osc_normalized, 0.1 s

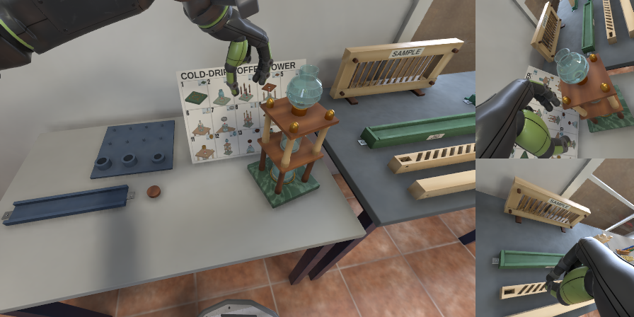R 522 -481 1094, -1 0 -100, 94 -35 -1, 0, tips 14 37 124, 18 48 125, 6 44 69, -10 41 61, -22 40 56. L 504 -11 1074, 1 -2 -100, -68 73 -2, 49, tips 15 -14 124, 24 -79 125, 6 -79 125, -10 -41 65, -21 -40 59. Base. Camera 101 0 1305, 66 2 -75, 2 -100 0

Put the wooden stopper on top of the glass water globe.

[0.000, 0.000, 0.000, 0.000, 0.000, 0.000, 1.00, 0.000, 0.000, 0.000, 0.000, 0.000, 0.000, 0.000, 0.000, 0.000, 0.000, 0.000, 0.000, 0.000, 0.000, 0.000, -0.021, 0.117, -0.089, -0.008, -0.009, 0.031, -0.03, 0.000, 0.000, 0.000, 0.000, 0.000, 0.000, 0.000, 0.000, 0.000, 0.000, 0.007, 0.005, 0.000, 0.000, 0.000, 0.000, 0.000, 0.000]
